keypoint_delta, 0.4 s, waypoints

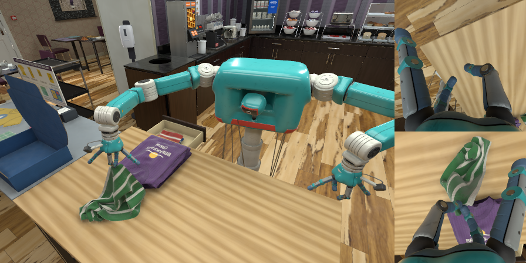R -348 570 630, -7 99 -14, -3 14 99, 0, tips 0 -4 121, 96 0 108, 0 9 122, -95 0 110. L 489 606 503, 0 100 1, -13 1 -99, 24, tips 0 19 123, 95 0 110, 0 -19 123, -96 0 108. Base. Camera 1590, -1 55 84, 100 2 0

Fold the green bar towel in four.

R521437496494497488491499487t500505498i500500501m500490495r498500499 L500500500499500496501500505t500500500i502500498m500500500r500500500 B500500500
